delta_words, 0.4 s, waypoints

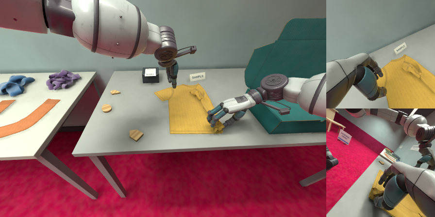R 259 450 393, -31 95 -3, -95 -31 -6, 43, tips 22 27 153, 30 90 154, 6 90 154. L 54 343 590, 17 99 2, 8 0 -100, 36, tips 21 -30 153, 30 -86 155, 6 -86 155. Base. Head -5 42. Camera 492, 0 67 74, 100 0 0

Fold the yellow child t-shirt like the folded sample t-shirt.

R left 2 down 2 tipaway 0 close 11t500505500i500493500m500492500 L close 1t500499500m500501500 E499499
